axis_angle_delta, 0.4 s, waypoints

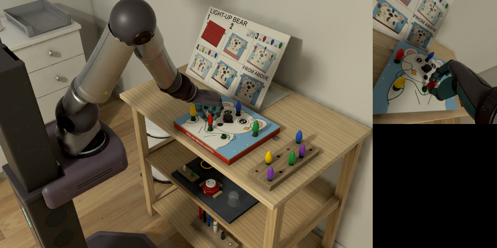R 480 -74 85, 14 -3 -99, 94 -32 14, 11, tips 16 29 124, 24 54 125, 7 55 125, -10 43 55, -22 42 51. Base. Camera -244 -885 876, 48 64 -60, 77 -63 -5

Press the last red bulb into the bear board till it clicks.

position: -0.1 -0.1 -0.3; rotation: -0.88 0.18 0.45 0.1; gripper: 0.0; thumb: 0.3 2.5 -0.9; index: -0.3 -1.2 -0.5; middle: -0.2 -1.2 -0.6; ring: 0.0 0.0 0.0; little: 0.1 0.0 0.0
base: 0.0 0.0 0.0
